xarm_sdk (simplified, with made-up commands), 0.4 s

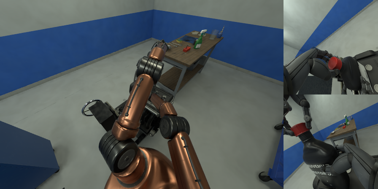R 499 489 1061, 0 97 -25, 100 -1 -1, 48, tips 14 13 105, 18 73 105, 4 74 106, -10 74 102. L 498 513 1173, -6 9 -99, 56 -82 -11, 28, tips 13 -20 103, 23 -63 106, 3 -59 105, -8 -36 47. Camera 35 56 1604, 46 46 -76, 71 -71 0
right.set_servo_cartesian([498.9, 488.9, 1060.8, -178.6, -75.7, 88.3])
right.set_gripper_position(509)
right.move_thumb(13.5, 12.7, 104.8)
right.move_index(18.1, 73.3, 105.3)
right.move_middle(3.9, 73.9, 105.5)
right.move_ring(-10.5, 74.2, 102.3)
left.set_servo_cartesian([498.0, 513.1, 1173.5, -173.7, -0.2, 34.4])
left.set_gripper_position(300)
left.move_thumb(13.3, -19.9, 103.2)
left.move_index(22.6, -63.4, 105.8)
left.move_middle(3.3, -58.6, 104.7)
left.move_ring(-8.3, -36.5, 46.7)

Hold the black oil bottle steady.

right.set_servo_cartesian([499.2, 488.2, 1060.7, -177.9, -75.7, 87.8])
right.set_gripper_position(356)
right.move_thumb(17.8, 56.0, 86.5)
right.move_index(17.0, 46.5, 101.0)
right.move_middle(3.3, 58.2, 102.5)
right.move_ring(-10.5, 68.2, 102.1)
left.set_servo_cartesian([498.8, 512.7, 1175.6, -173.4, 0.1, 34.4])
left.set_gripper_position(145)
left.move_thumb(16.6, -53.1, 88.8)
left.move_index(18.1, -41.2, 98.8)
left.move_middle(4.3, -41.9, 97.7)
left.move_ring(-8.2, -36.5, 46.6)
